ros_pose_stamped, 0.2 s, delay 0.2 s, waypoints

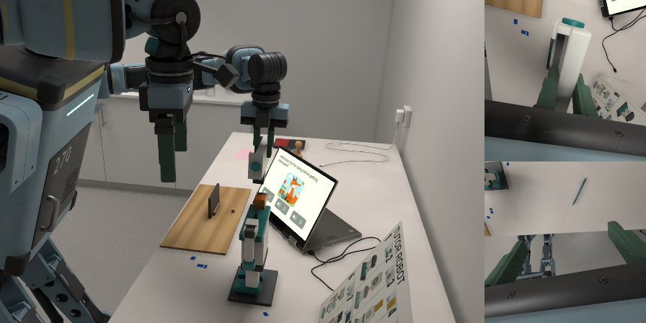R 408 -346 491, 0 0 -100, 0 -100 0, 110. L 558 68 342, -1 0 -100, 98 -17 -1, 20. Base. Camera 520 -991 757, -1 92 -39, 100 2 1
right_pose: {position: {x: 0.4085, y: -0.3460, z: 0.4914}, orientation: {x: 1.000, y: 0.000, z: 0.000, w: 0.001}}
right_gripper: {position: 0.1100}
left_pose: {position: {x: 0.5578, y: 0.0676, z: 0.3422}, orientation: {x: -0.765, y: -0.643, z: 0.006, w: 0.004}}
left_gripper: {position: 0.0195}
base: {forward: 0.0000, left: 0.0000, turn_left: 0.000}

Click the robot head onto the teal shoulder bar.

right_pose: {position: {x: 0.4079, y: -0.3462, z: 0.4909}, orientation: {x: 1.000, y: 0.000, z: 0.000, w: 0.000}}
left_pose: {position: {x: 0.5793, y: -0.0120, z: 0.3272}, orientation: {x: -0.766, y: -0.642, z: -0.005, w: 0.001}}
left_gripper: {position: 0.0004}
base: {forward: 0.0001, left: -0.0002, turn_left: 0.000}
